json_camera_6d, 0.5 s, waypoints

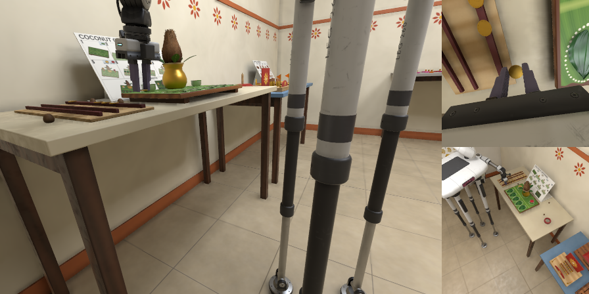R -231 -176 611, -7 92 39, 51 -30 80, 26. Base. Camera 866, -5 -94 -33
{"arm": {"position": [-0.231, -0.176, 0.611], "rotation": [-0.855, -0.262, 0.447, 0.512, -0.304, 0.803], "gripper": 0.026}, "base": [0.000, 0.000, 0.000]}

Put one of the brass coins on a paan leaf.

{"arm": {"position": [-0.172, -0.218, 0.703], "rotation": [-0.855, -0.261, 0.448, 0.513, -0.304, 0.802], "gripper": 0.020}, "base": [0.000, 0.000, 0.000]}
